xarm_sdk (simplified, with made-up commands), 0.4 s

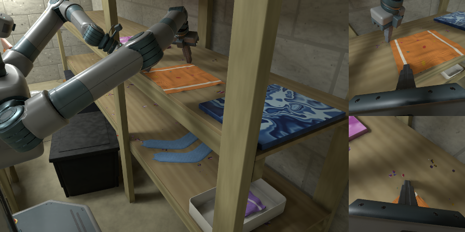R 847 -12 497, 46 26 -85, 50 -86 0, 0. L 614 -15 499, 74 -32 -58, -40 -92 1, 0. Base. Camera 66 -1037 878, 49 73 -47, 83 -56 0
right.set_servo_cartesian([847.2, -11.7, 497.4, 179.7, -31.7, 30.3])
right.set_gripper_position(0)
left.set_servo_cartesian([614.2, -15.1, 499.0, 179.3, -54.3, -22.7])
left.set_gripper_position(0)
base.move(0.0, 0.0, 0.0)

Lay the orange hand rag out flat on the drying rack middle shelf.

right.set_servo_cartesian([845.9, -17.4, 519.4, 179.7, -32.1, 29.5])
left.set_servo_cartesian([599.7, -38.8, 534.6, 179.3, -54.2, -22.4])
base.move(-0.1, 0.0, 0.0)
